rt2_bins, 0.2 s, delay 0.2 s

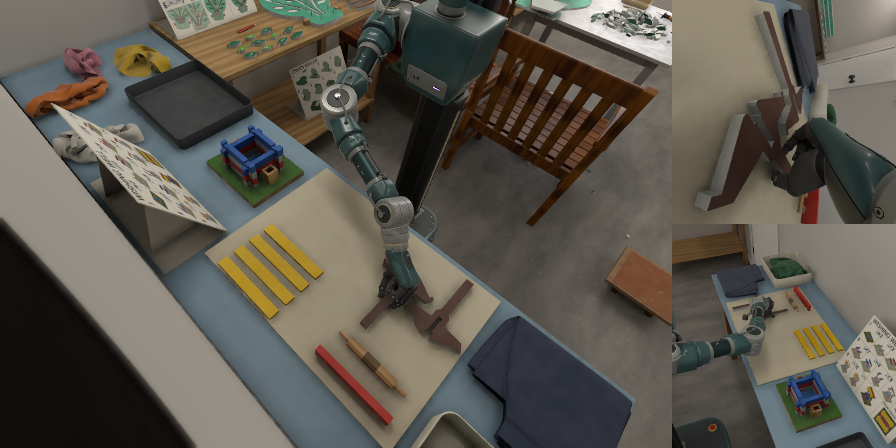R 586 329 22, 57 0 -82, -1 100 0, 14, tips 14 27 125, 15 67 126, 7 44 74, -9 40 66, -21 39 59. Base. Camera 958 439 835, -44 -36 -82, -70 72 6

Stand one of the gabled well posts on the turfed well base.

0 128 128 128 128 128 128 255 128 127 127 128 130 127 128 128 128 128 128 128 128 128 128 128 128 128
